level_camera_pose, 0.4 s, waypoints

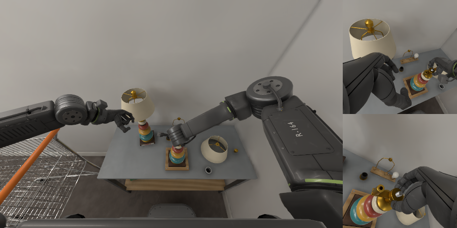R 41 545 319, -2 100 -2, 32 2 95, 23, tips 11 22 104, 20 57 105, 5 57 105, -8 33 54, -18 33 48. L -161 385 278, 64 72 -25, -3 -31 -95, 23, tips 13 -15 91, 14 -64 91, 5 -37 63, -8 -33 55, -18 -33 50. Base. Head 0 48. Camera 857, 0 74 67, 100 0 0
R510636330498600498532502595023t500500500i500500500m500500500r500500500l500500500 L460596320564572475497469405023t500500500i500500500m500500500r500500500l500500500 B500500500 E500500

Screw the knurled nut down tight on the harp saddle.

R510636330500600500523501597026t500498500i500501500m500501500r500500501l500500501 L460596319564572475497469405024
